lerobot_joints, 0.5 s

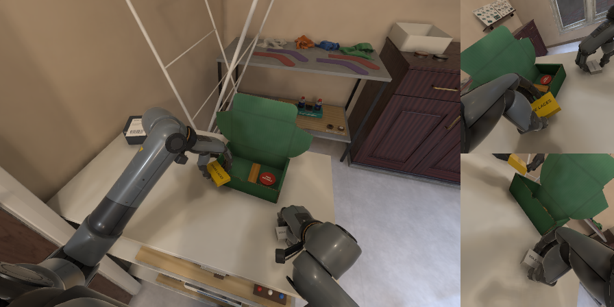R joints 2 34 -49 132 -2 -74 40, 418 -53 818, 5 2 -100, 93 37 6, 30, tips 17 23 123, 26 69 125, 6 69 124, -14 43 57. L joints 9 32 -5 129 53 -88 -4, 494 178 919, -5 -12 -99, -75 66 -4, 39, tips 16 -18 123, 26 -74 125, 6 -74 125, -13 -42 57. Torso joints 626. Base. Head 17 45. Camera 128 24 1384, 68 21 -70, 29 -96 0
{"right_j1.pos": 1.9, "right_j2.pos": 34.1, "right_j3.pos": -49.3, "right_j4.pos": 132.5, "right_j5.pos": -1.7, "right_j6.pos": -73.8, "right_j7.pos": 39.9, "right_grip.pos": 31, "right_thumb_x.pos": 16.7, "right_thumb_y.pos": 22.6, "right_thumb_z.pos": 123.3, "right_index_x.pos": 25.5, "right_index_y.pos": 68.8, "right_index_z.pos": 124.7, "right_middle_x.pos": 5.6, "right_middle_y.pos": 69.0, "right_middle_z.pos": 124.3, "right_ring_x.pos": -13.5, "right_ring_y.pos": 42.8, "right_ring_z.pos": 56.5, "left_j1.pos": 8.7, "left_j2.pos": 31.5, "left_j3.pos": -5.4, "left_j4.pos": 128.5, "left_j5.pos": 53.4, "left_j6.pos": -88.3, "left_j7.pos": -3.8, "left_grip.pos": 41, "left_thumb_x.pos": 16.4, "left_thumb_y.pos": -18.5, "left_thumb_z.pos": 123.3, "left_index_x.pos": 26.0, "left_index_y.pos": -74.3, "left_index_z.pos": 124.5, "left_middle_x.pos": 5.6, "left_middle_y.pos": -74.1, "left_middle_z.pos": 124.5, "left_ring_x.pos": -13.5, "left_ring_y.pos": -42.1, "left_ring_z.pos": 56.7, "t1.pos": 626.0, "forward.pos": 0.0, "left.pos": 0.0, "turn_left.pos": 0.0, "pan.pos": 17.1, "tilt.pos": 44.8}

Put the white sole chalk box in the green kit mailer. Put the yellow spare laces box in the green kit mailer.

{"right_j1.pos": 1.9, "right_j2.pos": 34.2, "right_j3.pos": -49.3, "right_j4.pos": 132.4, "right_j5.pos": -1.7, "right_j6.pos": -73.6, "right_j7.pos": 39.9, "right_grip.pos": 16, "right_thumb_x.pos": 18.6, "right_thumb_y.pos": 40.7, "right_thumb_z.pos": 119.2, "right_index_x.pos": 24.6, "right_index_y.pos": 59.4, "right_index_z.pos": 122.5, "right_middle_x.pos": 5.6, "right_middle_y.pos": 60.6, "right_middle_z.pos": 122.1, "right_ring_x.pos": -13.4, "right_ring_y.pos": 42.8, "right_ring_z.pos": 56.4, "left_j1.pos": 18.1, "left_j2.pos": 26.5, "left_j3.pos": -15.1, "left_j4.pos": 118.9, "left_j5.pos": 31.8, "left_j6.pos": -84.3, "left_j7.pos": 17.4, "left_grip.pos": 25, "left_thumb_x.pos": 17.8, "left_thumb_y.pos": -36.6, "left_thumb_z.pos": 120.1, "left_index_x.pos": 25.1, "left_index_y.pos": -65.5, "left_index_z.pos": 123.5, "left_middle_x.pos": 5.6, "left_middle_y.pos": -64.9, "left_middle_z.pos": 122.2, "left_ring_x.pos": -13.2, "left_ring_y.pos": -41.3, "left_ring_z.pos": 57.1, "t1.pos": 625.9, "forward.pos": 0.0, "left.pos": 0.0, "turn_left.pos": 0.0, "pan.pos": 17.1, "tilt.pos": 44.8}
